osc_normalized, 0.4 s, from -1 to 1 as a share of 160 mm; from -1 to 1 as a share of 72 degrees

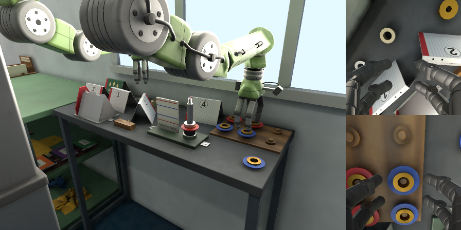R 541 -219 56, -1 0 -100, -100 -6 1, 59, tips 19 -37 147, 18 37 147, -18 37 147, -18 -37 147. L 527 280 136, 0 0 -100, -76 -65 0, 34, tips 18 25 147, 18 -25 146, -18 -25 146, -18 25 146. Base. Camera -160 -495 384, 70 61 -38, 65 -76 -3

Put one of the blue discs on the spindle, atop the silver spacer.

[0.001, 0.001, -0.020, 0.000, 0.000, 0.000, 0.06, 0.000, 0.000, 0.000, 0.000, 0.000, 0.000, 0.000, 0.000, 0.000, 0.000, 0.000, 0.000, 0.000, 0.000, 0.000, 0.000, 0.000, 0.000, 0.45, 0.000, 0.000, 0.000, 0.000, 0.000, 0.000, 0.000, 0.000, 0.000, 0.000, 0.000, 0.000, 0.000, 0.000, 0.000]
